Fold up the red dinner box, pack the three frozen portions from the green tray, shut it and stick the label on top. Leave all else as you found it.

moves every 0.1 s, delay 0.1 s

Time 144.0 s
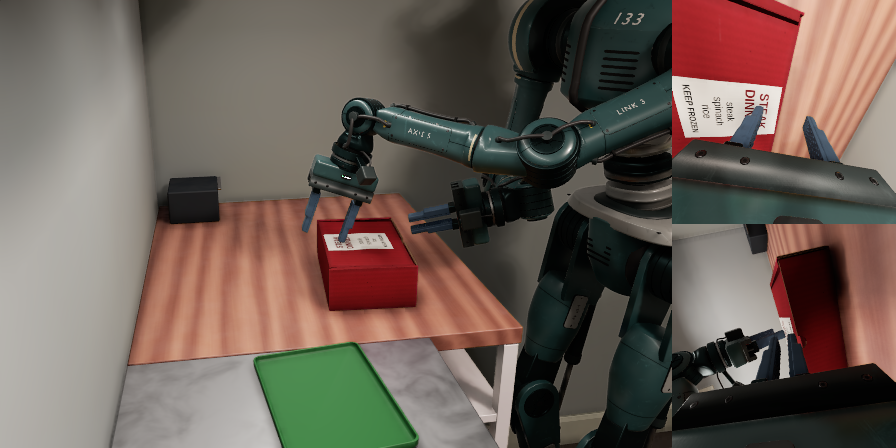C520 R534603534403524508524597498012e594603603 L497607523470595497405470490057e579560490

R499488551500500496500e520496543 L526512502
R498489547500501496500e518493539 L510517501
R498493531e509494525 L501513500
R499497511e502498509 L501507500
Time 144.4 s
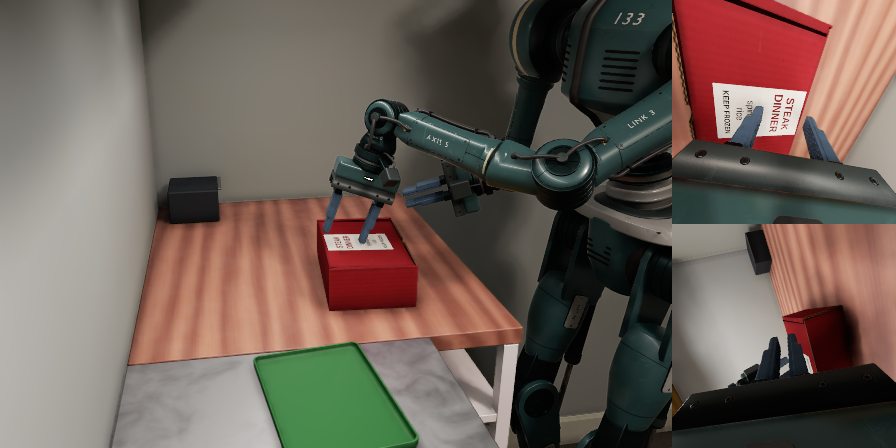C520 R533598555405530508530595497012e601601622 L506609524469595497406468490056e584567484

L501498499
L504490500
L518490502
L532498503
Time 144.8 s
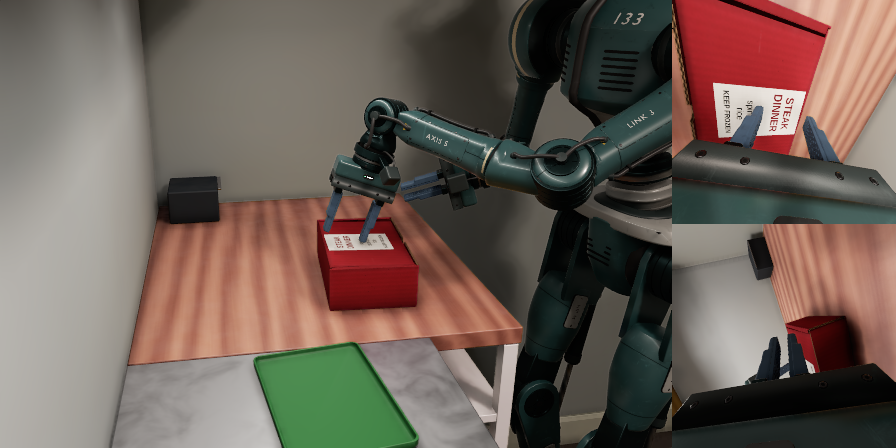C520 R533597558405531508531595497012e602601624 L506607524469595497405469490057e584567484

L526511502
L510517501
L501514500
hold
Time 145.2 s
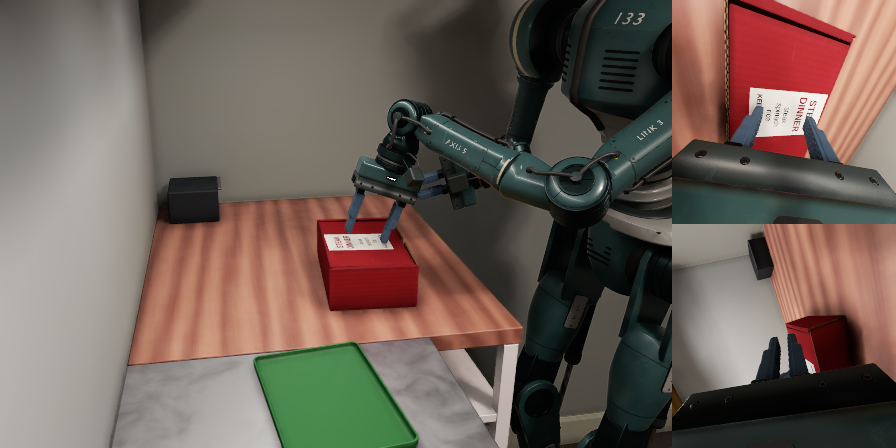C520 R533597558405531508531595497012e602601624 L515609525469595497406468490056e588573480

L500509499
hold
hold
R500499501500500499540 L501495499500500500514
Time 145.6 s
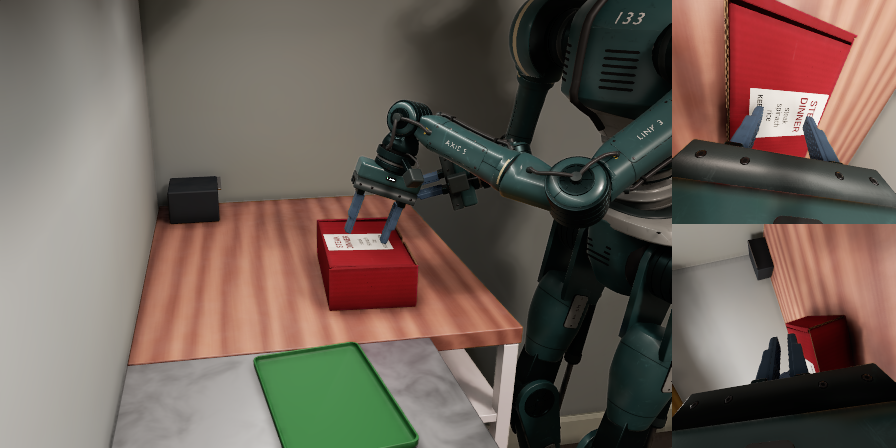C520 R533597558405531508530595497012e602601624 L515609525469595497406469490056e588573480

R500497503500500499540 L503483497e497494493
R500496503500500499540 L507473486
R501495503500500499540 L514472474
R502495503500500499536 L518475466
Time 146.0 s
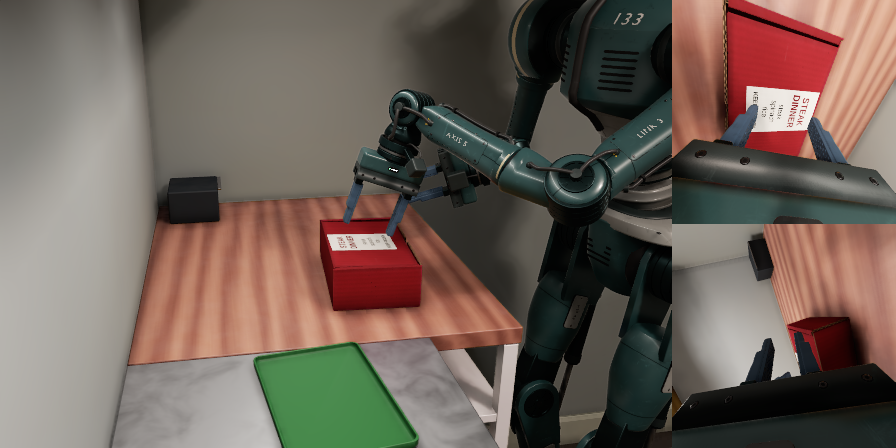C520 R533596559406532508532595497034e602601625 L517603523469595497405469490070e588571477

R501496503500500498500 L518477464
R501496503 L518478463
R501496503500500499500 L517480466e511495472
R501498502 L512488478
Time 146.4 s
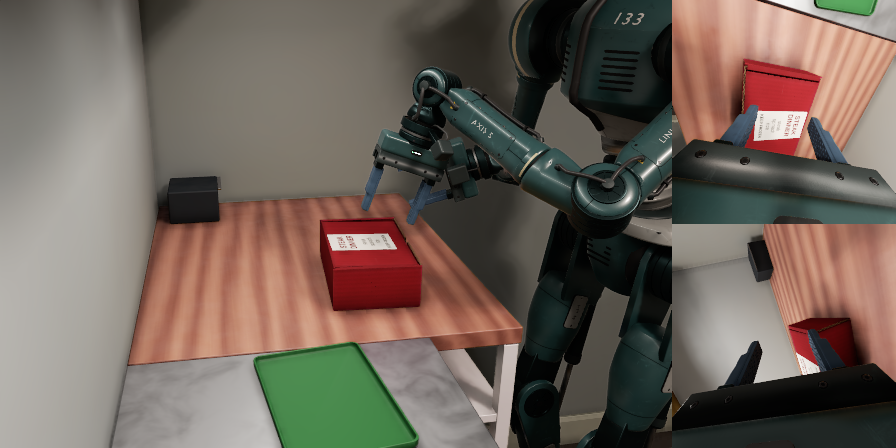C520 R533594560406534508534594497065e602601625 L524594510469595497406469490070e593571465

R500499501
L500500500
hold
hold
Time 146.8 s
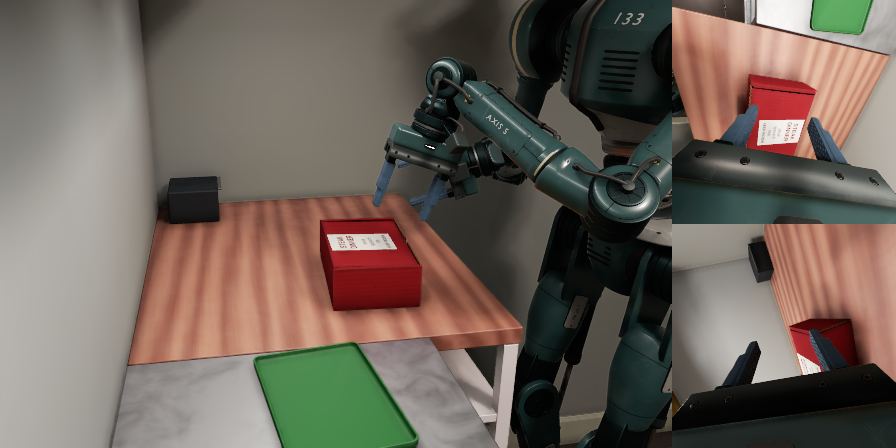C520 R534593561406534508534594497070e602601625 L527589503469595497406469490070e595570460

hold
hold
L500499500
R501500500 L500499500
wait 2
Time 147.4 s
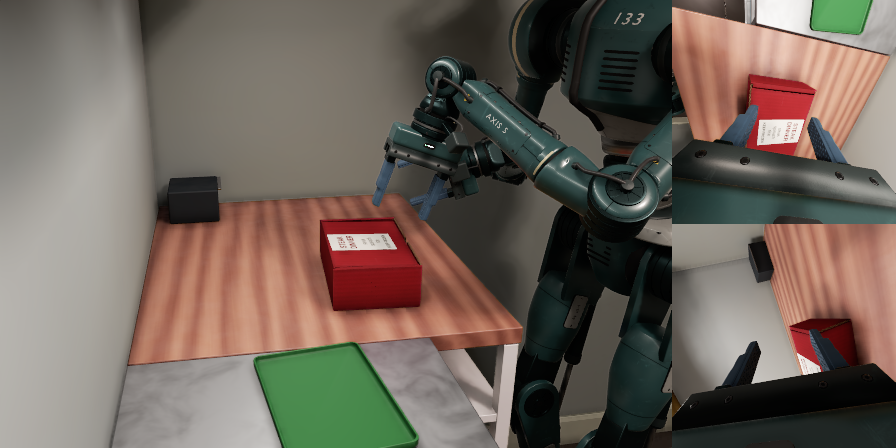C520 R534593561406534508534594497070e602601625 L527589503469595497405469490070e595570460

hold
hold
hold
hold
